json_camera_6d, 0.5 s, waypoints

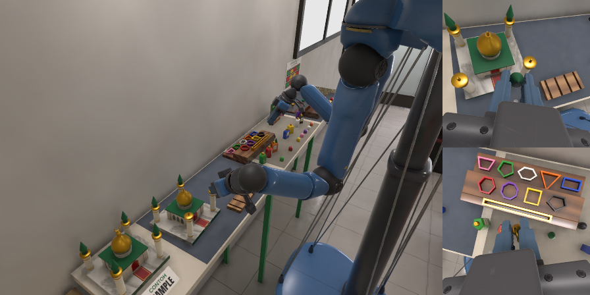R 245 -135 1365, -48 71 52, 17 -50 85, 13. L -16 132 899, -43 24 87, 82 -29 49, 19. Base. Camera 754, -1 -86 -50
{"right": {"position": [0.245, -0.135, 1.365], "rotation": [-0.860, -0.496, -0.119, 0.173, -0.503, 0.847], "gripper": 0.013}, "left": {"position": [-0.016, 0.132, 0.899], "rotation": [-0.369, -0.927, 0.075, 0.824, -0.289, 0.487], "gripper": 0.019}, "base": [0.000, 0.000, 0.000]}

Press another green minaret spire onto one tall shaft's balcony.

{"right": {"position": [0.245, -0.135, 1.365], "rotation": [-0.862, -0.493, -0.114, 0.173, -0.499, 0.849], "gripper": 0.000}, "left": {"position": [-0.017, 0.132, 0.899], "rotation": [-0.369, -0.927, 0.074, 0.824, -0.289, 0.487], "gripper": 0.000}, "base": [0.000, 0.126, 0.002]}
